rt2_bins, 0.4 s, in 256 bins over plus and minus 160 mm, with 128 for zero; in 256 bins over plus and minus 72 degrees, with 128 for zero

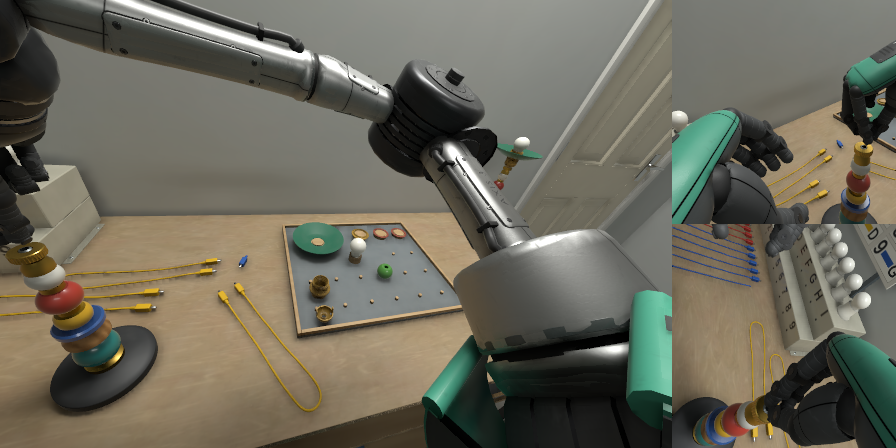R 523 45 284, 0 -1 -100, 86 51 -1, 0, tips 15 41 124, 24 50 126, 7 50 125, -10 40 62, -21 39 56. L 563 210 326, -22 -57 -79, -73 63 -26, 39, tips 15 -20 124, 21 -74 125, 4 -74 125, -12 -75 122, -27 -77 109. Base. Head -41 24. Camera 173 -60 474, 58 -60 -55, -64 -76 15

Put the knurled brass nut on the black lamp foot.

0 128 128 124 128 128 128 255 128 128 128 128 128 128 128 128 128 128 128 128 128 128 128 128 128 128 128 128 128 151 128 128 128 128 128 128 128 128 128 128 128 128 128 128 128 128 128 128 128 128
